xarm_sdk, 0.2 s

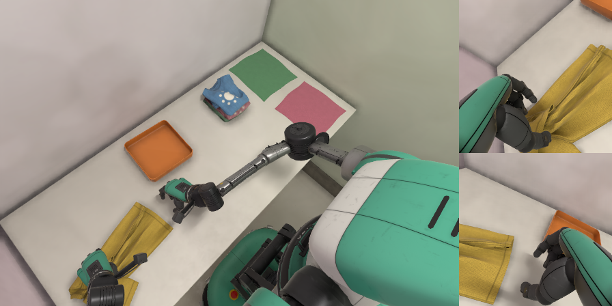R 473 137 98, 7 30 -95, 100 -1 7, 29, tips 15 16 124, 15 78 125, 7 43 74, -10 40 66, -22 39 60. L 448 383 108, 0 0 -100, -100 0 0, 34, tips 15 -13 125, 15 -81 125, 7 -44 74, -10 -41 66, -22 -39 59. Base. Camera 204 251 992, 26 -39 -88, -72 -69 10
right.set_servo_cartesian([472.6, 136.8, 98.4, 175.5, -17.4, 90.8])
right.set_gripper_position(258)
right.move_thumb(15.3, 16.2, 124.3)
right.move_index(15.2, 77.6, 125.4)
right.move_middle(6.6, 43.2, 74.2)
right.move_ring(-10.0, 40.4, 65.7)
right.move_little(-21.6, 39.3, 59.6)
left.set_servo_cartesian([447.6, 382.7, 108.2, 179.9, 0.0, -90.1])
left.set_gripper_position(302)
left.move_thumb(15.1, -13.0, 124.6)
left.move_index(15.2, -80.6, 125.2)
left.move_middle(6.6, -43.7, 73.8)
left.move_ring(-10.0, -40.6, 66.1)
left.move_little(-21.6, -39.4, 59.3)
base.move(0.0, 0.0, 0.0)

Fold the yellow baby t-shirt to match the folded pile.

right.set_servo_cartesian([472.6, 137.0, 98.4, 175.5, -17.4, 90.8])
right.move_thumb(15.4, 16.1, 124.3)
right.move_index(15.4, 77.2, 125.6)
right.move_middle(6.6, 43.3, 73.9)
right.move_ring(-10.0, 40.4, 65.3)
right.move_little(-21.3, 39.3, 59.3)
left.set_servo_cartesian([451.1, 383.3, 104.3, 179.4, 0.0, -88.4])
left.set_gripper_position(214)
left.move_thumb(15.1, -22.5, 124.6)
left.move_index(15.2, -72.1, 125.1)
left.move_middle(6.6, -43.7, 73.0)
left.move_ring(-10.0, -40.7, 65.4)
left.move_little(-21.4, -39.5, 59.4)
